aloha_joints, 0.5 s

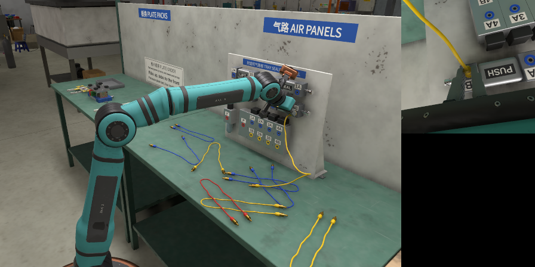R joints -4 9 78 19 45 -25, 909 118 1148, 72 29 -63, -37 93 0, 12. Base. Camera 214 -944 1597, 25 88 -41, 96 -28 0
[-0.078, 0.162, 1.356, 0.332, 0.786, -0.434, 0.11, 0.000, 0.000, 0.000]

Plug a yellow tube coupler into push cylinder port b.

[-0.077, 0.160, 1.357, 0.334, 0.789, -0.436, 0.00, 0.000, 0.000, 0.000]
